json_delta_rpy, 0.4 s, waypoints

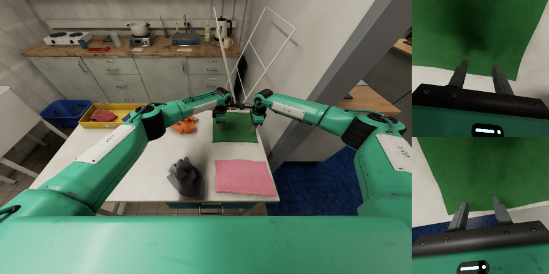R 685 -278 906, 0 0 -100, 100 -3 0, 46. L 698 -83 906, -1 -1 -100, -100 3 1, 46. Base. Head 0 52. Camera 133 -2 1517, 62 0 -79, 0 -100 0

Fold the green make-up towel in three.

{"right": {"position": {"x": 3.9, "y": -0.9, "z": -28.8}, "rotation": {"roll": -0.4, "pitch": -0.6, "yaw": 0.5}}, "left": {"position": {"x": 1.6, "y": 2.1, "z": -30.1}, "rotation": {"roll": 0.1, "pitch": -0.1, "yaw": 0.5}}, "base": {"forward": 0.1, "left": -0.2, "turn_left": 0.0}, "head": {"pan": 0.1, "tilt": 0.0}}
